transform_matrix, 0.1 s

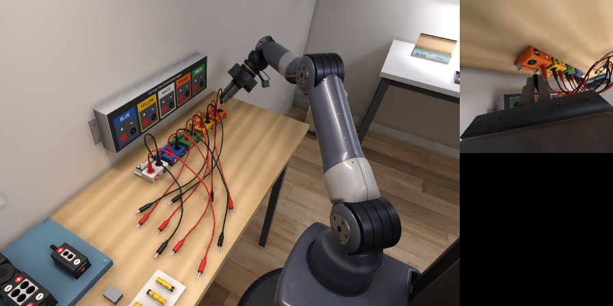R 606 -315 81, 39 58 -72, -83 55 0, 10. Base. Camera 146 486 625, 35 -67 -66, -86 -51 7
matrix: -0.394 -0.834 0.387 0.606 -0.601 0.552 0.578 -0.315 -0.695 -0.005 -0.719 0.081; gripper: 0.010
base: 0.000 0.000 0.000

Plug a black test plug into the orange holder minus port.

matrix: -0.392 -0.834 0.389 0.609 -0.595 0.552 0.584 -0.314 -0.701 -0.003 -0.713 0.073; gripper: 0.000
